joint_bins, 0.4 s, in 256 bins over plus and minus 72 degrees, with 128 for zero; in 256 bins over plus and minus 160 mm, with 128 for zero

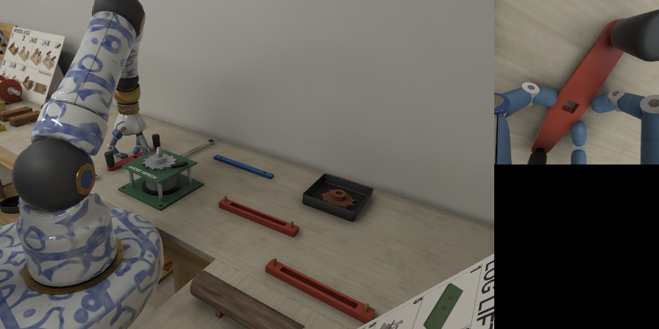R joints -33 47 25 88 -24 50 -32, 395 407 5, 0 1 -100, -15 99 1, 38, tips 0 -33 134, 20 15 132, -19 14 131. Torso joints 534. Base. Camera -86 -556 517, 63 63 -46, 71 -70 3

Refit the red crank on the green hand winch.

132 118 130 132 133 132 131 43 128 127 128 128 127 127 128 126 128 128 128 128 128
